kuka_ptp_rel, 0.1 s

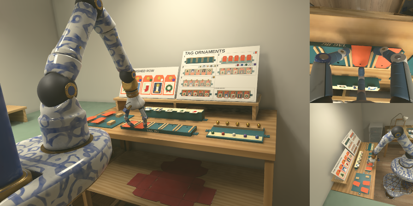R joints -5 33 -4 121 5 14 -66, 503 4 890, 22 -2 -98, 44 90 8, 64, tips 0 -40 147, 35 21 146, -34 20 146. Torso joints 584. Base. Camera -402 -580 1248, 85 46 -24, 46 -89 -9

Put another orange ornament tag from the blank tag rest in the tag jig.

PTP_REL {A1 -0.71, A2 -1.70, A3 -0.47, A4 0.19, A5 -0.20, A6 1.49, A7 0.48}
GRIP(64.9)
